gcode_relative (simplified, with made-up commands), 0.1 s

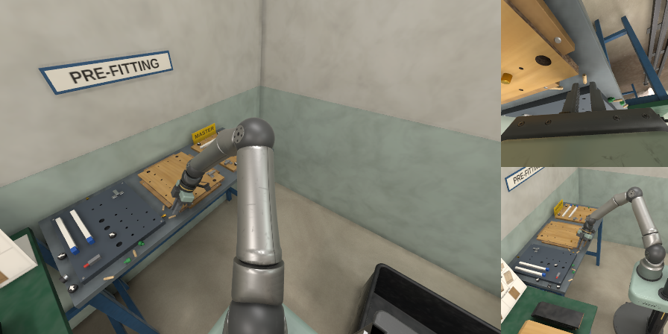R 558 -108 19, 22 53 -82, -92 39 0, 17. Base. Camera -14 84 673, 49 -60 -63, -78 -63 0

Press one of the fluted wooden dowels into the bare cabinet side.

G91 G1 X0.2 Y1.5 Z-3.9
